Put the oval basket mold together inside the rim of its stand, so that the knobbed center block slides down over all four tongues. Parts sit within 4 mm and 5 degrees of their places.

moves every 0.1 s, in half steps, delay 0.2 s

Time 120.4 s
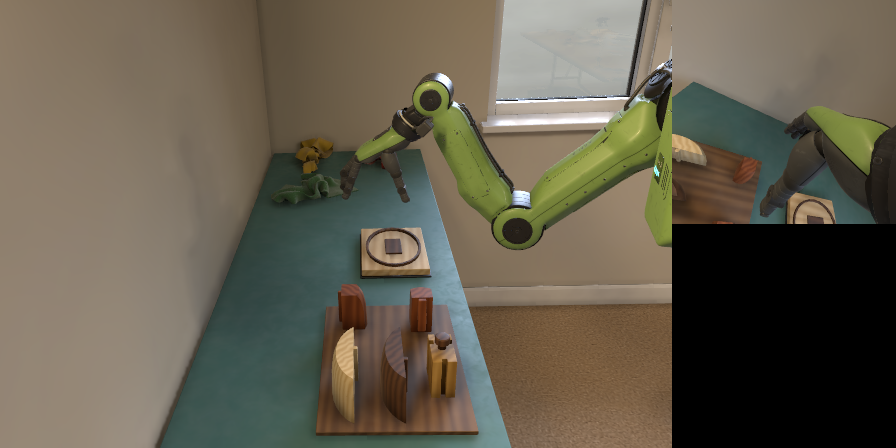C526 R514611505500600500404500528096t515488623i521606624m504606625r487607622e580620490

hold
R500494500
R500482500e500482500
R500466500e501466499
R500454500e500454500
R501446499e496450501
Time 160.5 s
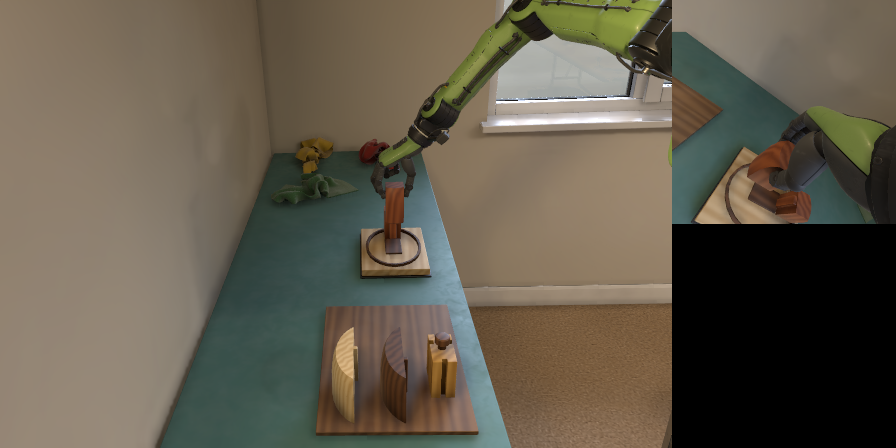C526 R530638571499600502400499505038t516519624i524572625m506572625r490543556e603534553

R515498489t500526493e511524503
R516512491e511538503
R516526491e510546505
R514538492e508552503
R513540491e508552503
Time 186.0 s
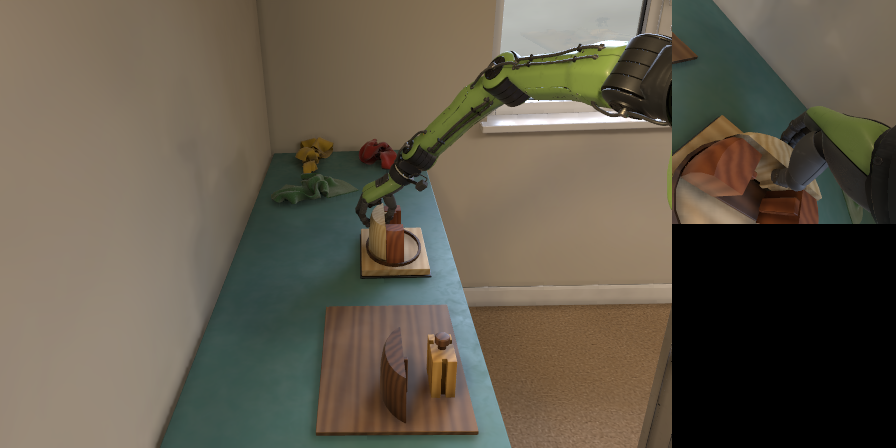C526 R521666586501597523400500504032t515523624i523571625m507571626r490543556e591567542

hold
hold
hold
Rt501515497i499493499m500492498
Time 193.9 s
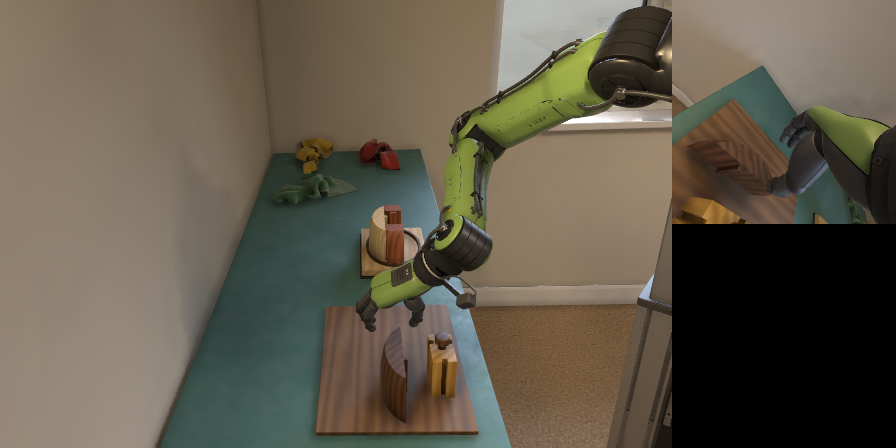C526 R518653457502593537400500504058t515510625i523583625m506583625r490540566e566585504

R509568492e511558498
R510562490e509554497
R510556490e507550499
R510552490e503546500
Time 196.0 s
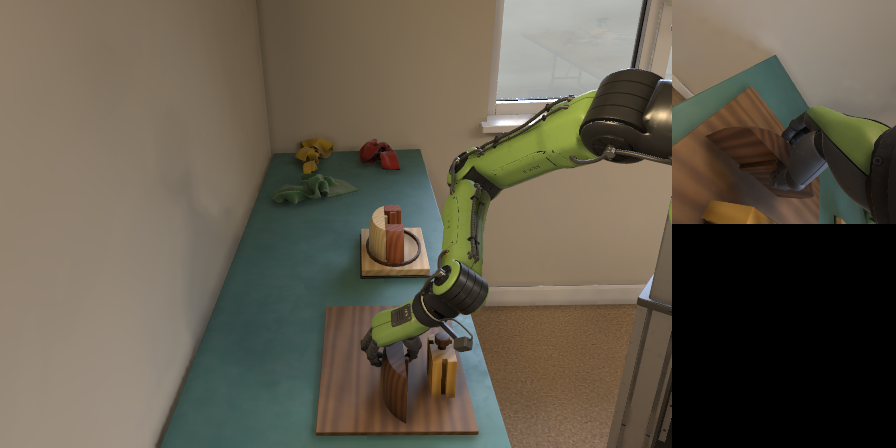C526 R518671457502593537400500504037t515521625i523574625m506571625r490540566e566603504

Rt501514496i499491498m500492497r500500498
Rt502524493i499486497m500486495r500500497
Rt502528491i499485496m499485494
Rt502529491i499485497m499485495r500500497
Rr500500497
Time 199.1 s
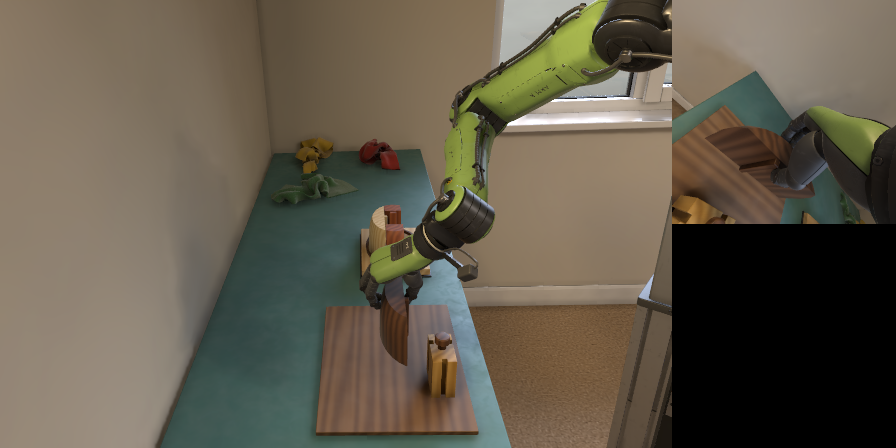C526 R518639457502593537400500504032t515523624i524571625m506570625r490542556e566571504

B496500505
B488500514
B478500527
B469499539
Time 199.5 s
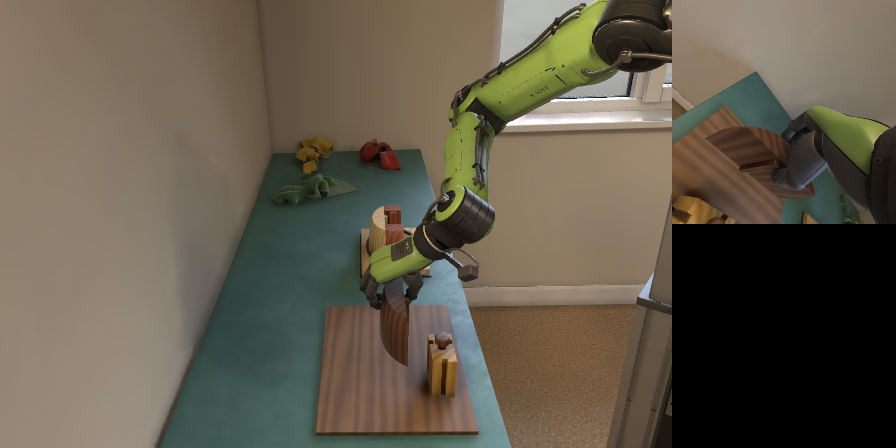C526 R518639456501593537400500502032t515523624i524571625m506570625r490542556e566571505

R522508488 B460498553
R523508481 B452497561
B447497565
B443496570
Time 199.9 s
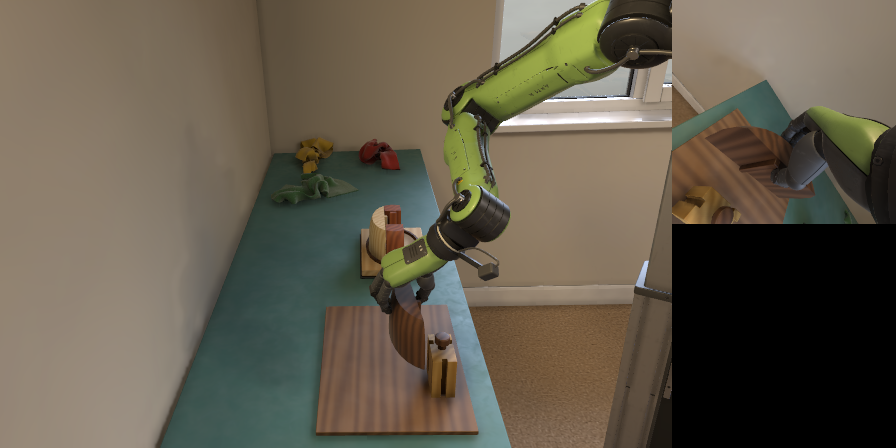C526 R525638451496593537401500488032t515523624i524571625m506570625r490542556e565571505

B440496575
B438495576
B438495576
B440496573
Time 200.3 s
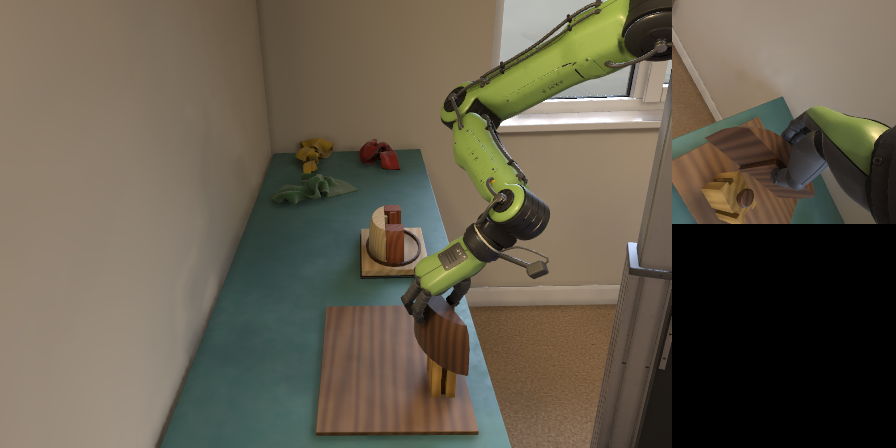C526 R537638445488593535406500466032t515523624i524571625m506570625r490542556e564571507

B444496568
B449497563
B455497555
B462498545
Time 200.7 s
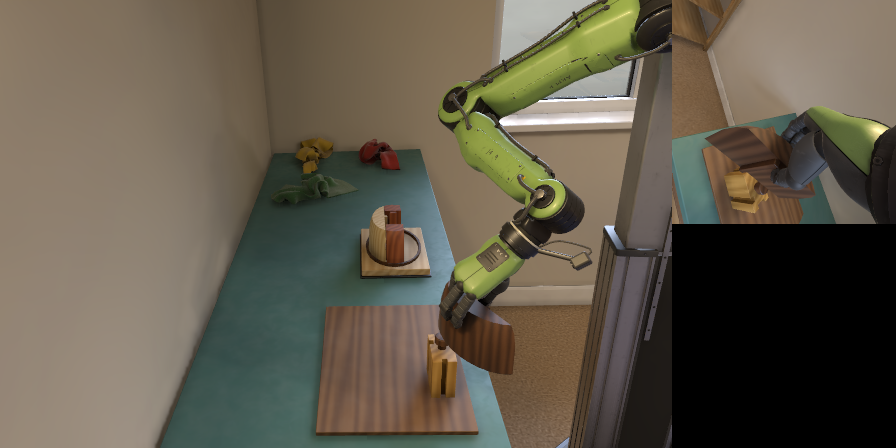C526 R550638443480593532415500447032t515523624i524571625m506570625r490542556e563571508

B471498534
R521516496 B481499523
B491499511
B496499503
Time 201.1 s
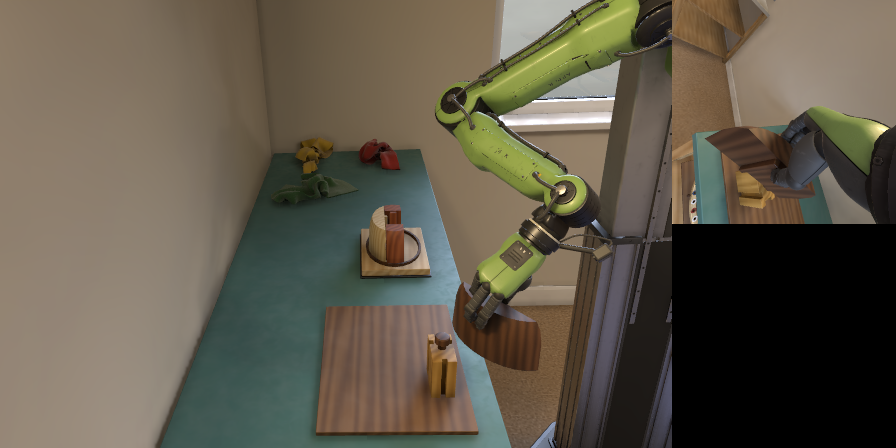C526 R556638443477593529422500438032t515523624i524571625m506570625r490542556e562571509

B494499502
R521516499 B487499502
B480499503
B473499501
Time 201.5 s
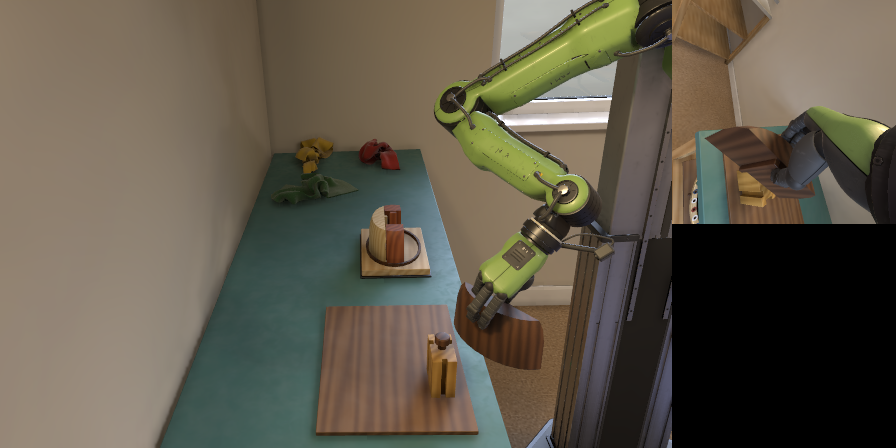C526 R557638444477593529422500437032t515523624i524571625m506570625r490542556e562571511

B467499500
B462499500
B457500501
B451500501
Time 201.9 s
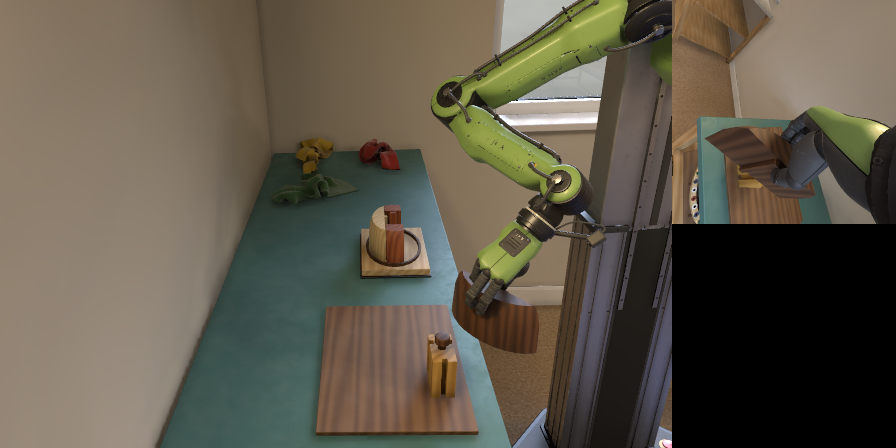C526 R558638456476593529423500436032t515523624i524571625m506570625r490542556e562571523

B446500502
B442500504
B438500504
B435500505
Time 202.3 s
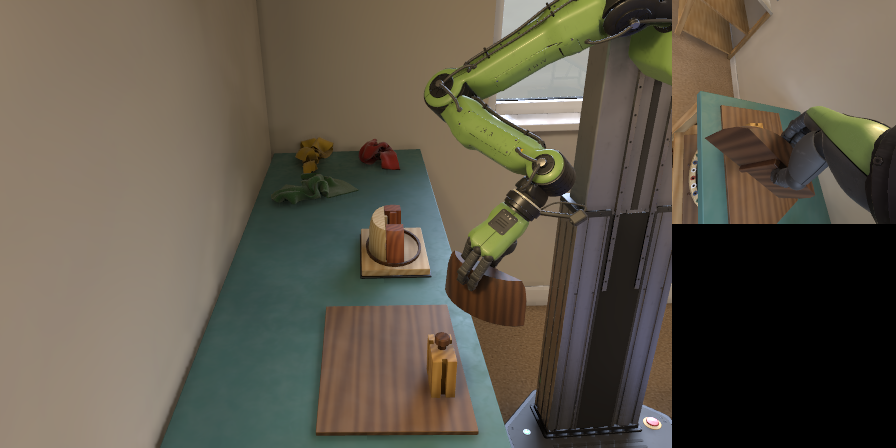C526 R558638477476593528424500435032t515523624i524571625m506570625r490542556e561571544

B432500506
B430500507
B428500507
Rt503529491i498485496m500485494r499501500 B428500507
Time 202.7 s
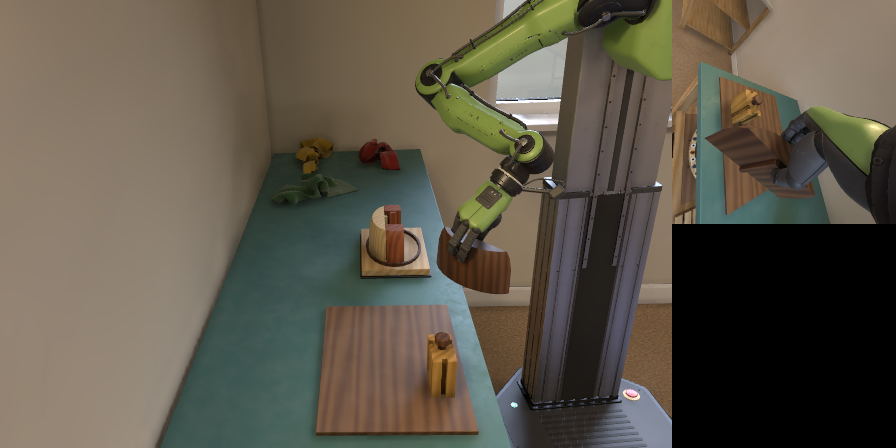C526 R559638504475593528426500433032t515523624i524571625m506570625r490542556e560571571

B427500508
B426500509
B427500509
B429500509
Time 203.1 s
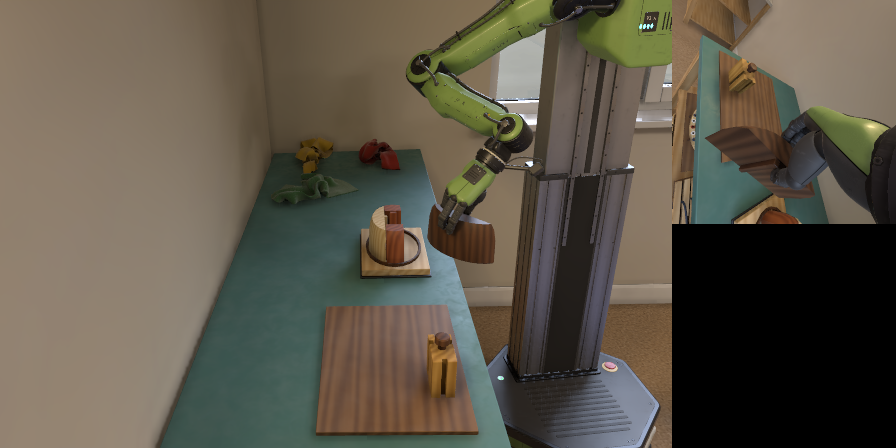C526 R558638533474593527427500431032t516523624i524571625m507570625r489543556e558571600

B430500510
B432500510
B435500510
B439500509
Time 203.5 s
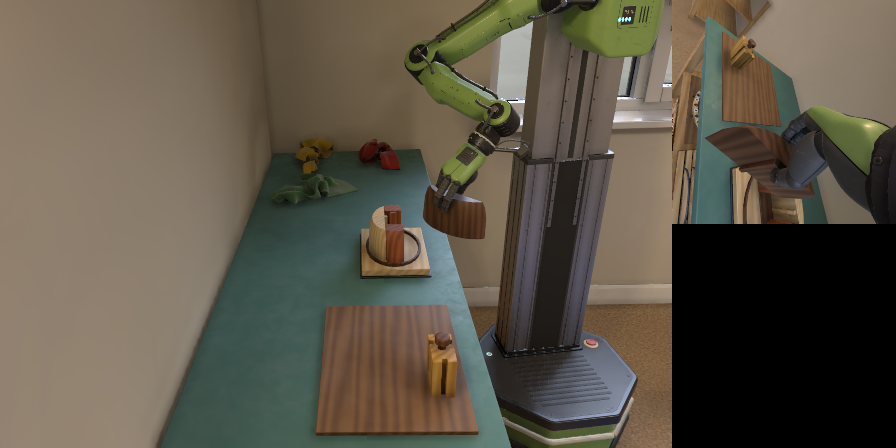C526 R561639561472592526429499429032t516523624i524571625m507570625r489543556e556571628

B442500508
B446500507
B452500507
B458500506
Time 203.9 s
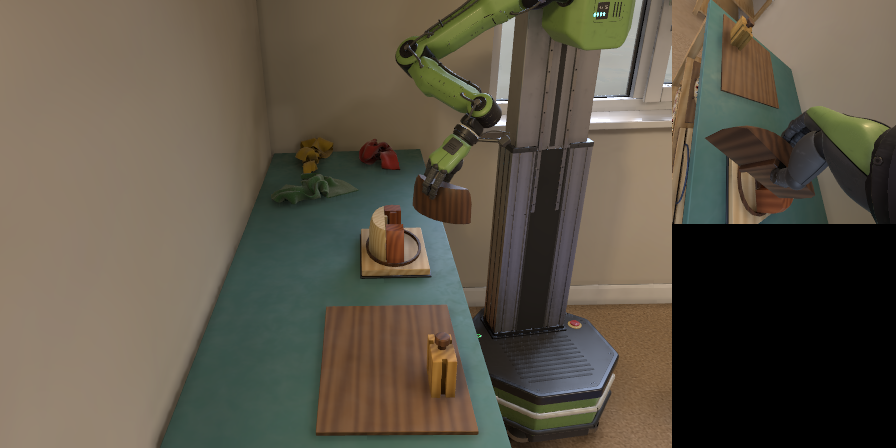C526 R557641584473593526431500428032t516523624i524571625m507570625r489543556e553572651

B462500505
B468500504
B474500504
B480500503
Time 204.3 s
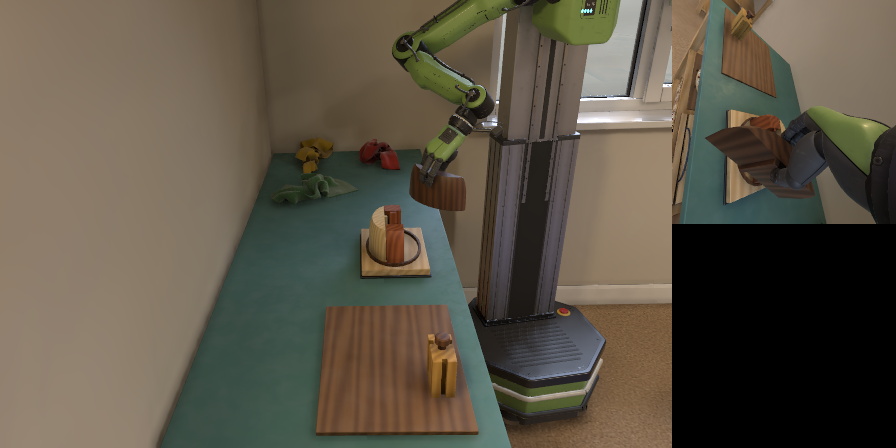C526 R557640599472593525432500427032t516523624i524571625m507570625r489543556e551571666

B487500502
B494500500
hold
hold
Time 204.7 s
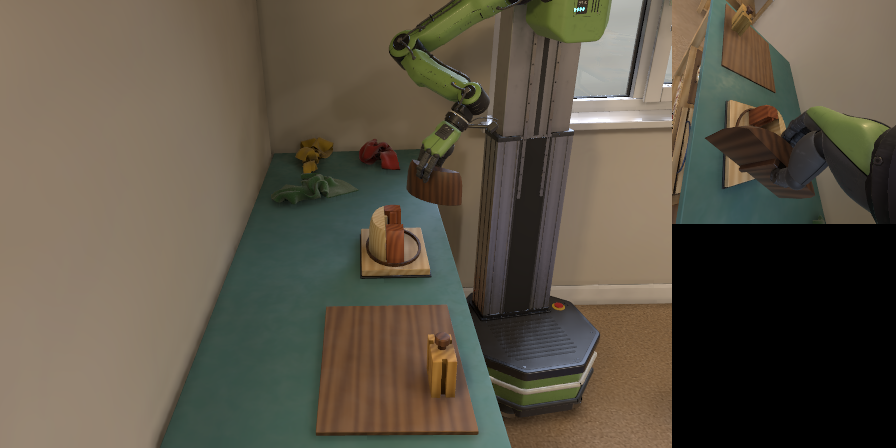C526 R557640604472593525432499426032t516523624i524571625m507570625r489543556e550571671

hold
hold
R501496501500498500500
R496498490500490500500
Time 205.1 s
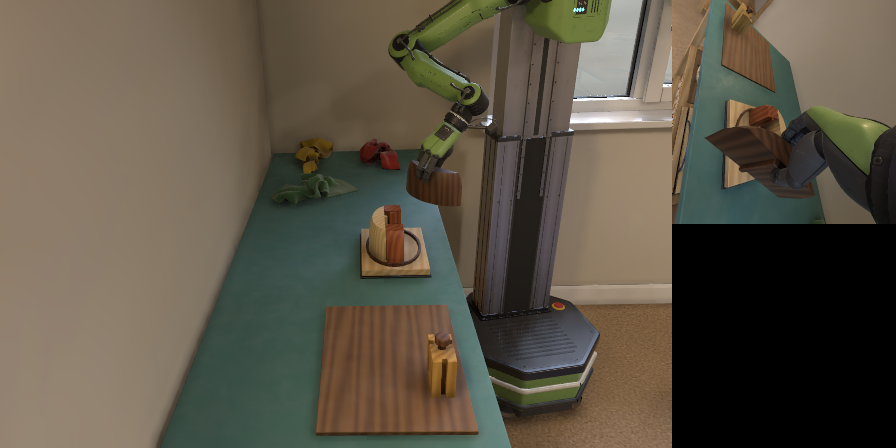C526 R557640604472593525432500426032t516523624i524571625m507570625r489543556e550572671

R492498480500482500500
R490496471500474503500
R490494469500468503500
R493494469500466503500
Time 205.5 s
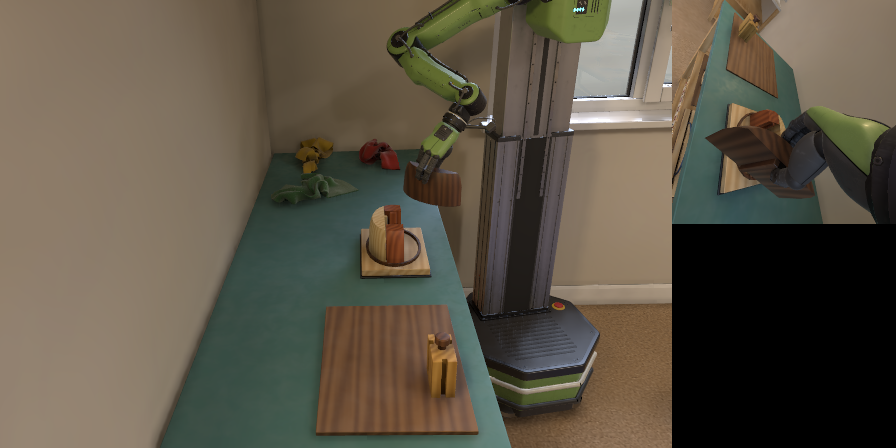C526 R555640600468592522442499419032t516523624i524571625m507570625r489543556e548568669

R494494470501464501500
R495494469501464501500
R497496467501464501500
R498498469501466499500
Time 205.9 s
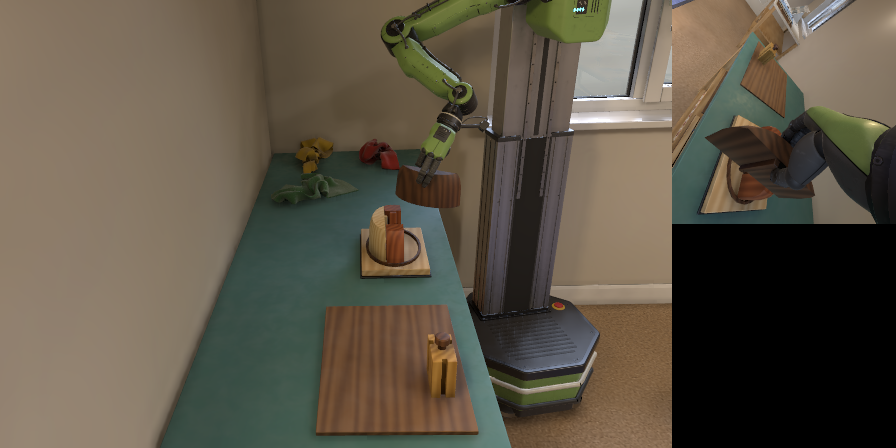C526 R553639593462592513465499406032t516523624i524571625m507570625r489543556e543559665

R500498470501466499500
R500498470503464500500
R500498470503464500500
R500500470503466500500
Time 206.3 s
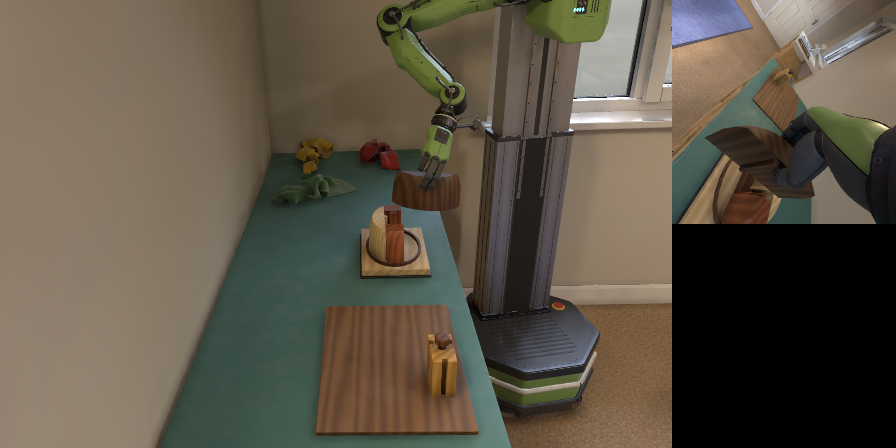C526 R552639586460591504491501400032t516523624i524571625m507570625r489543556e539551659

R499500473501466499500
R498500474503466497500
R497500476503464497500
R495500477501464499500
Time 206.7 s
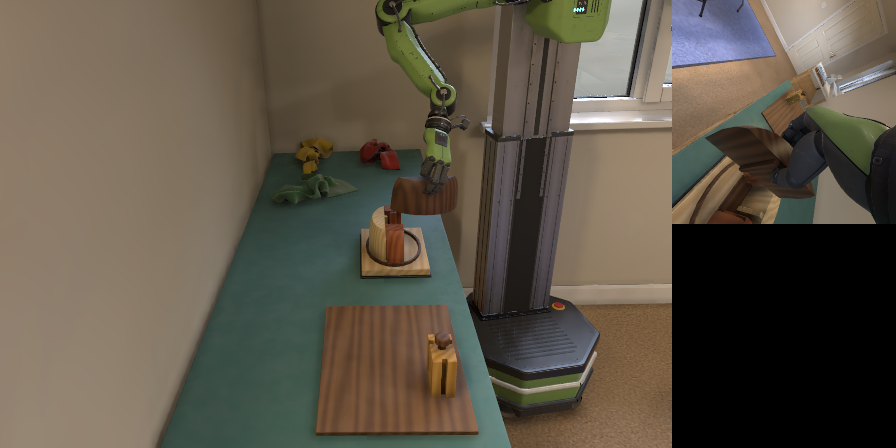C526 R551639580460592496517503402032t516523624i524571625m507570625r489543556e538544653

R495500480501466499500e498482480
R493500484503466500500e499480476
R493500487504464499500
R492498488503464497500
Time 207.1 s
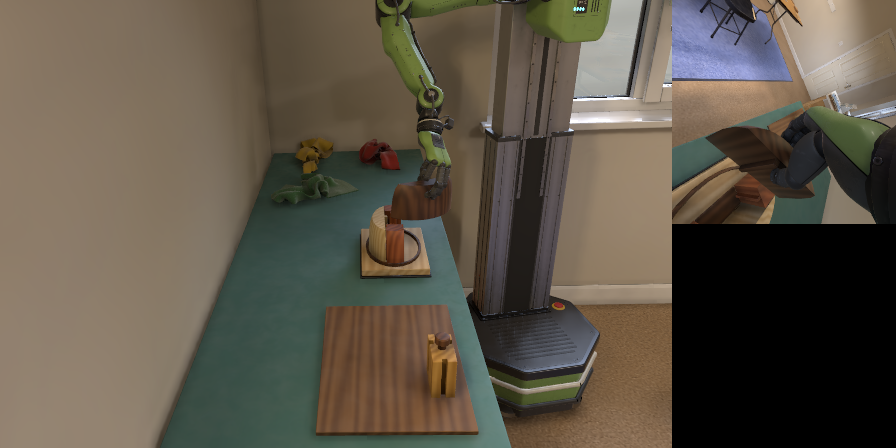C526 R550640575463592487543505410032t516523624i524571625m507570625r489543556e537540648

R490498493501466499500
R490496498501466499500
R490494501501466499500
R490494504503466500500
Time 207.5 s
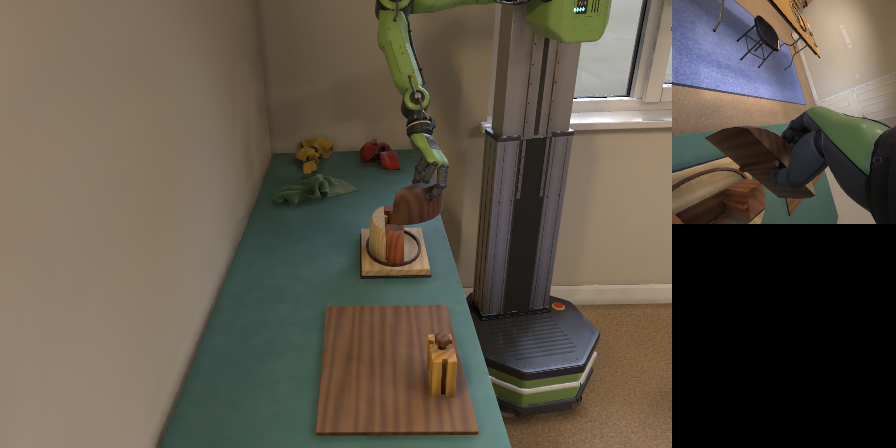C526 R548640573469593480565505424032t516523624i524571625m507570625r489543556e537536645

R490496507503466500500
R491496511501464499500
R491494514502464496500
R489492518502466496500
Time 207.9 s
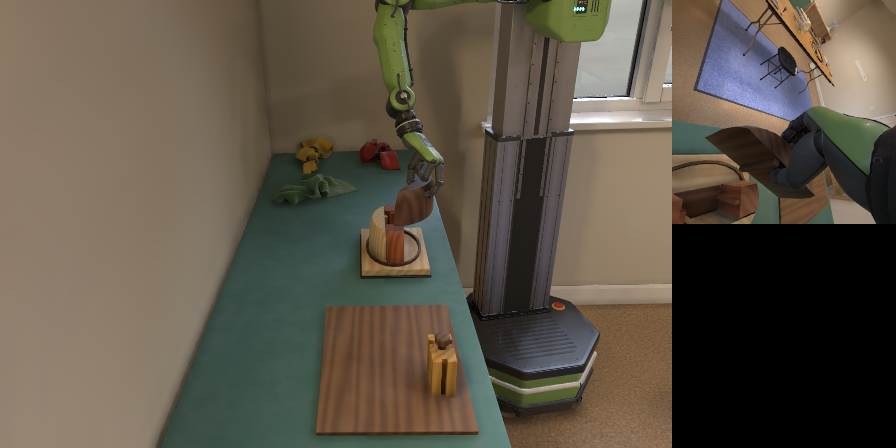C526 R546639574476593474583506444032t516523624i524571625m507570625r489543556e537533642

R492492521501466499500
R493490525499466499500
R495490527499466496500
R493490528499466496500
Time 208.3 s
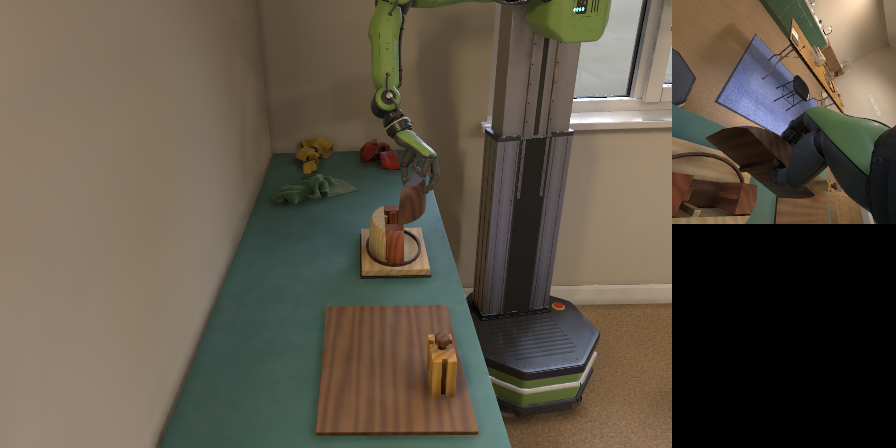C526 R544637578486594469595504468032t516523624i524571625m507570625r489543556e538532639

R493490528499466496500
R495490524499472496500
R498490518499480496500
R500494508500490497500
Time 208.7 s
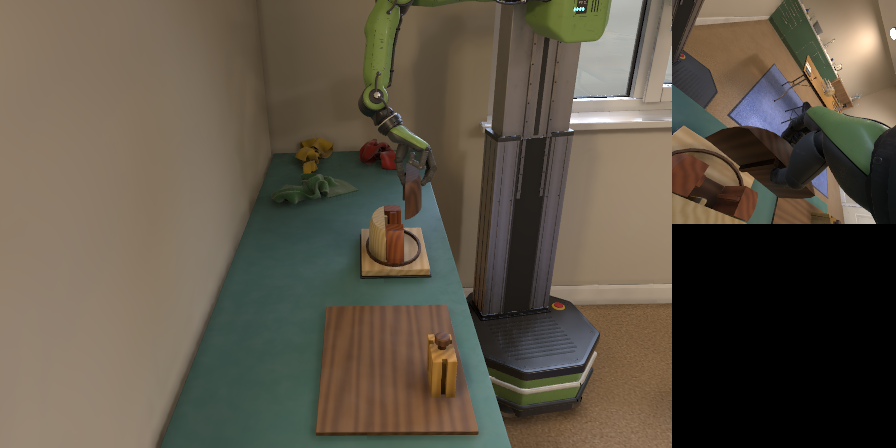C526 R543635584497594465600500491032t516523624i524571625m507570625r489543556e538531638

hold
hold
hold
R500508500e500508497
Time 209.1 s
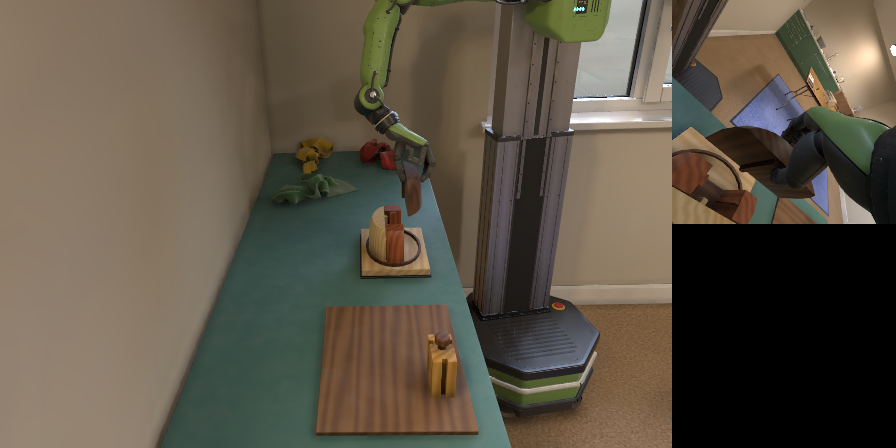C526 R543635585500594465600499495032t516523624i524571625m507570625r489543556e538531637

R500520500e500522497
R500536500e500534500
R501548499e500542500
R501556499e500546503
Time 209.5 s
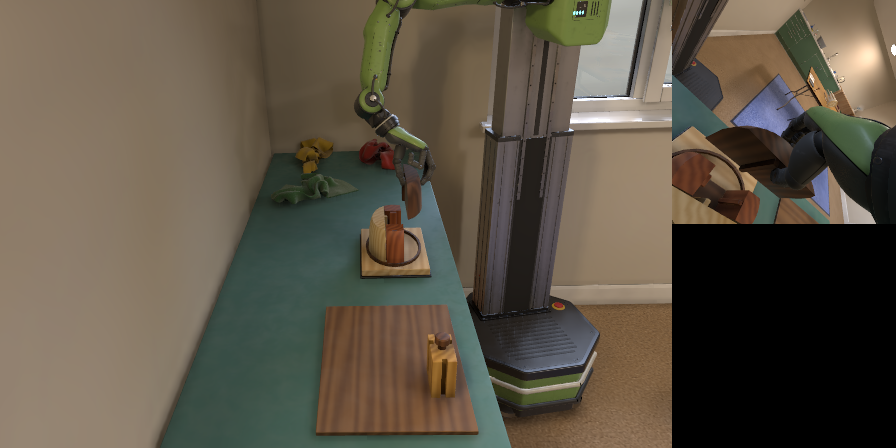C526 R544639585500594465600499495032t516523624i524571625m507570625r489543556e538535637

R499554499e500546500
R499550499e500544500
R500548497e500544500
R500546497e501544499
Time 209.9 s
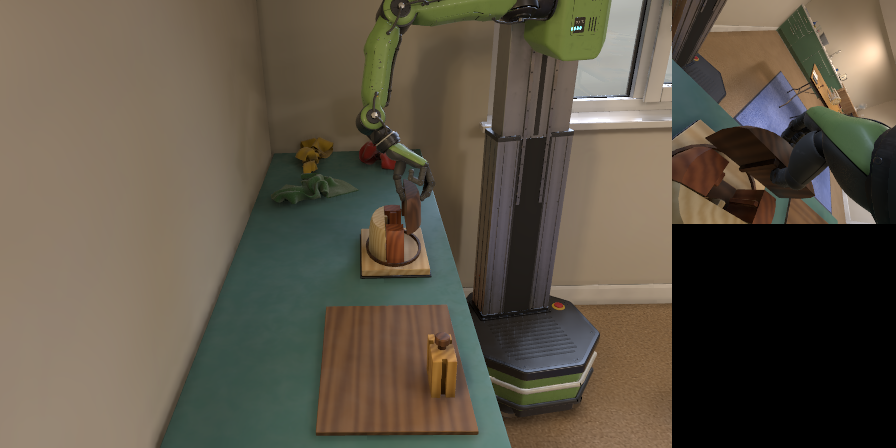C526 R544650586498594465600500495032t516523624i524571625m507570625r489543556e538545637

R500546497e501544499
R500546497e501544499
R500540497e500542497
R499526499e502534496
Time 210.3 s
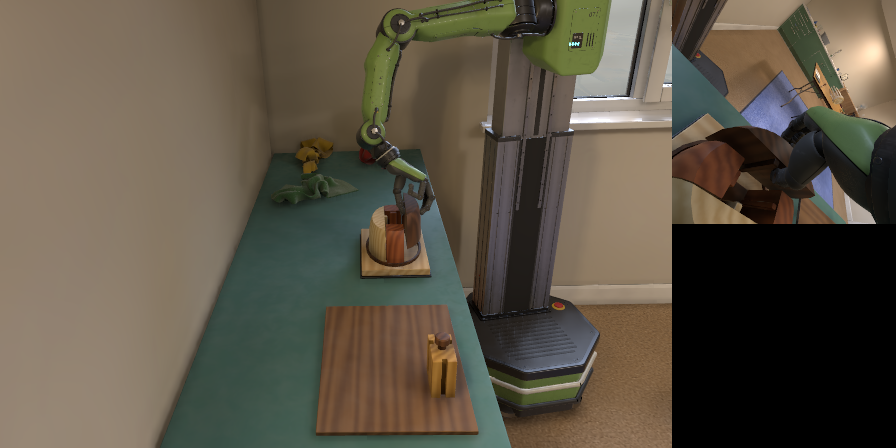C526 R544660586499594465600500495032t516523624i524571625m507570625r489543556e538555637

R499510499e500516497
hold
hold
hold
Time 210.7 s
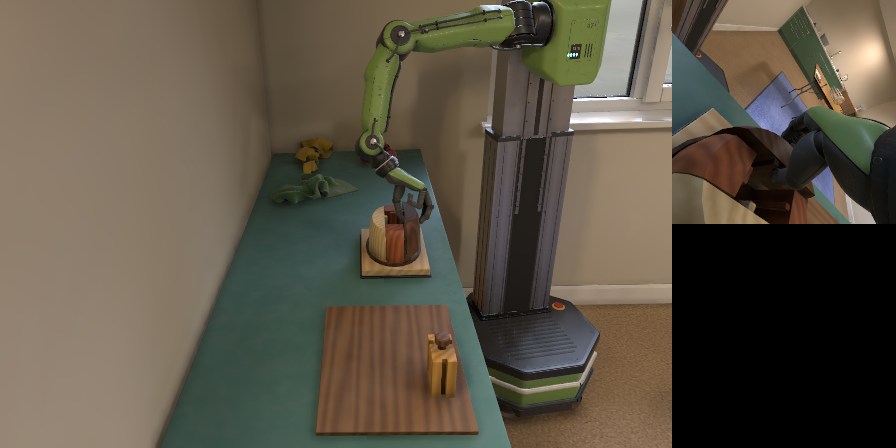C526 R543664585500594465600498495032t516523624i524571625m507570625r489543556e538560637

hold
hold
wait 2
R494498500501500501500
R489498500501498504500
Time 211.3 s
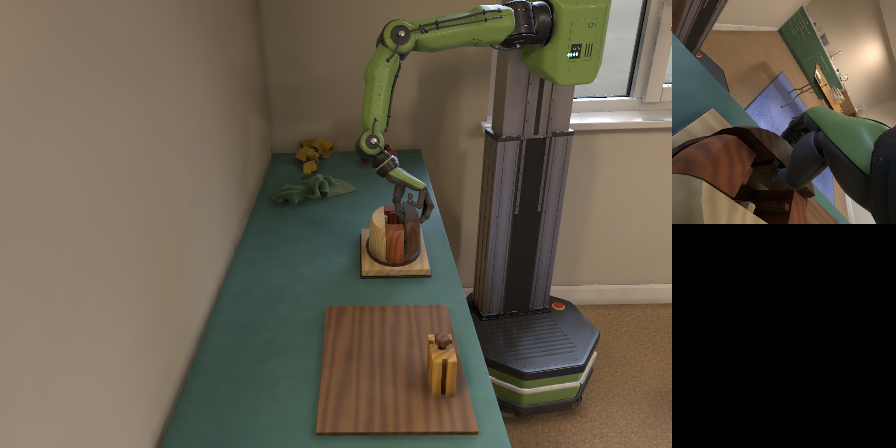C526 R544663585500594465600498495032t516523624i524571625m507570625r489543556e538560637

R492498500501498504500
R497498500501500501500
hold
hold
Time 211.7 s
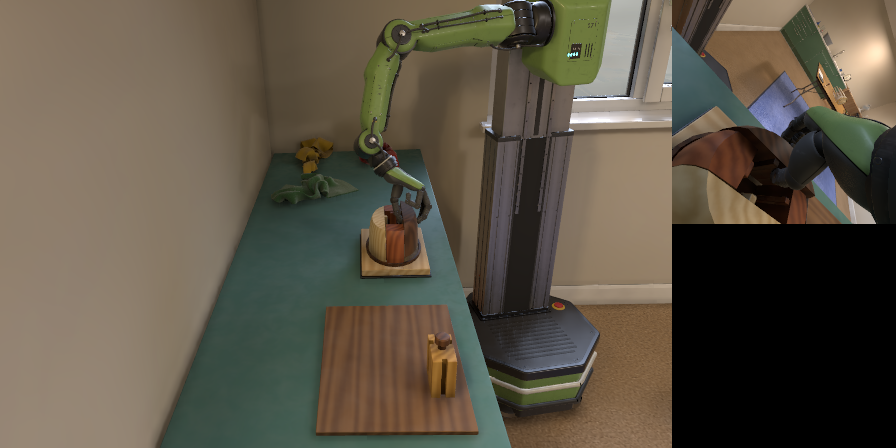C526 R542663585498594466600500496032t516523624i524571625m507570625r489543556e538559636

hold
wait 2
R501504501
R501514501e500516500
R500524500e501526499
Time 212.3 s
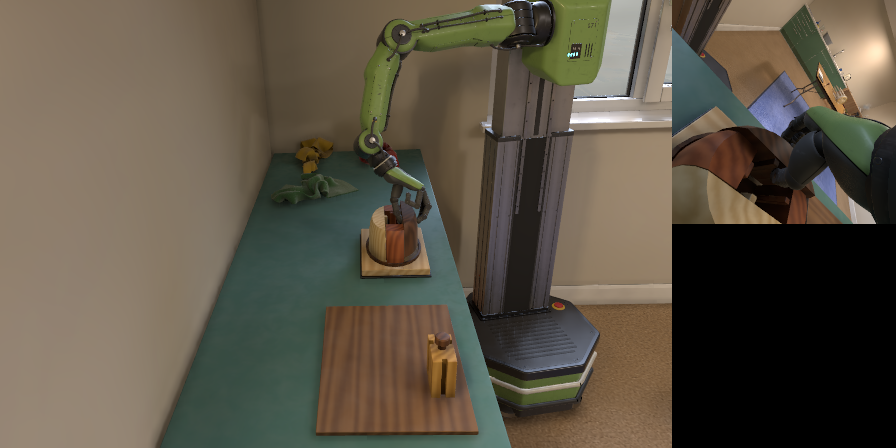C526 R542664585498594466600500496032t516523624i524571625m507570625r489543556e538559636

R500522497e500524497
R500510497
hold
hold
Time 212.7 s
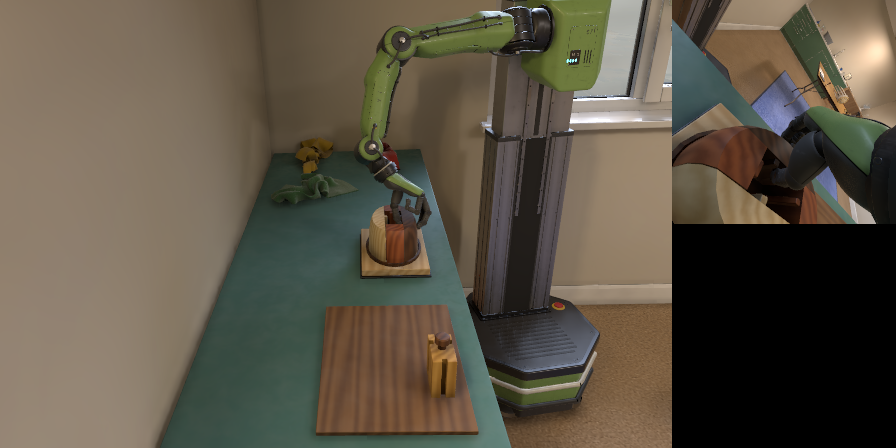C526 R542668585498594466600500496032t516523624i524571625m507570625r489543556e538563636

hold
R501502501t501521495i499490498m499490497
Rt500506499i500497499m500497499
Rt500499500i500501500m500501500
Rt500498500i500502500m500502500
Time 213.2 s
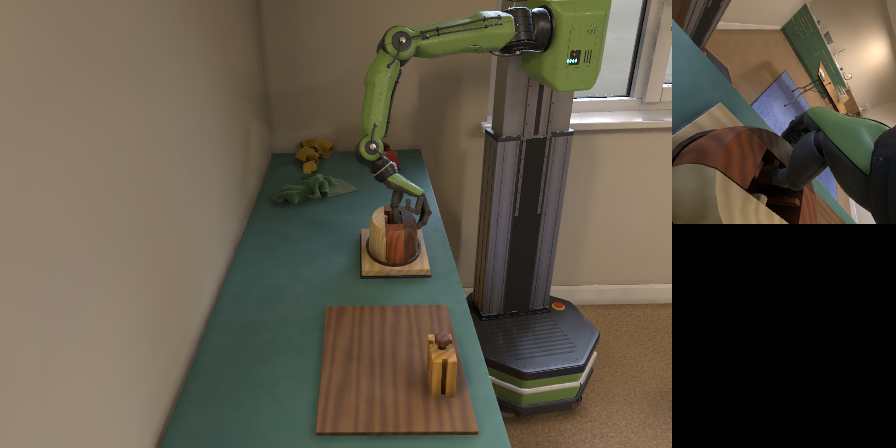C526 R542668585498594466600501496033t515522625i524571625m506570625r489543556e538563636

Rt500497500i500503500m500503500
R500500500t500496500i500504500m500504500
Rt500492500i500508500m500509500r500498504
Rt500494500i500505500m500507500r501497507
